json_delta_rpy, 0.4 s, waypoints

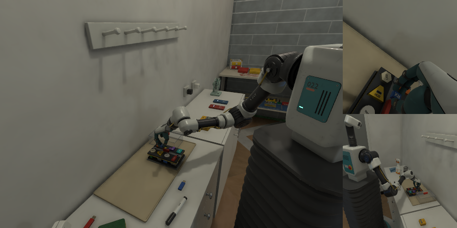R 411 -454 915, 1 -1 -100, 72 -69 1, 10, tips 15 35 124, 24 60 125, 6 60 125, -10 41 57, -21 40 52. Base. Camera 558 311 1487, -23 -86 -45, -96 27 -3

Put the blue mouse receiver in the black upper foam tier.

{"arm": {"position": {"x": -22.5, "y": -22.2, "z": -19.5}, "rotation": {"roll": 0.2, "pitch": 0.1, "yaw": -0.1}, "grip": 0.00, "thumb": {"thumb_x": 0.7, "thumb_y": 13.1, "thumb_z": -4.2}, "index": {"index_x": -1.2, "index_y": -6.1, "index_z": -1.9}, "middle": {"middle_x": -0.5, "middle_y": -6.3, "middle_z": -2.8}, "ring": {"ring_x": -0.5, "ring_y": 0.6, "ring_z": -0.6}, "little": {"little_x": 0.0, "little_y": 1.0, "little_z": -0.9}}, "base": {"forward": 0.1, "left": 0.1, "turn_left": 0.0}}
